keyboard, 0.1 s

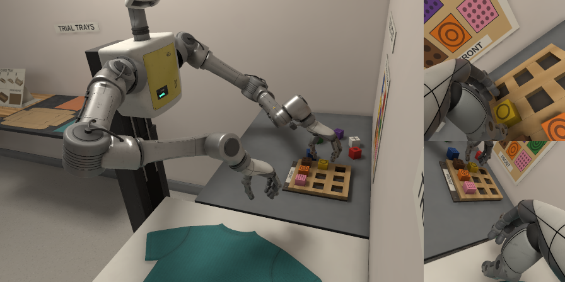R 83 616 785, -2 100 1, 96 1 27, 38, tips 14 24 134, 25 78 136, 7 78 136, -11 79 131. L 369 677 1058, 3 100 -1, -92 3 39, 49, tips 13 -18 134, 25 -84 135, 7 -84 135, -11 -84 131. Base. Camera 1528, -5 47 88, 99 11 0

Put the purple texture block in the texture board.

L> d7 r4 w12 e1
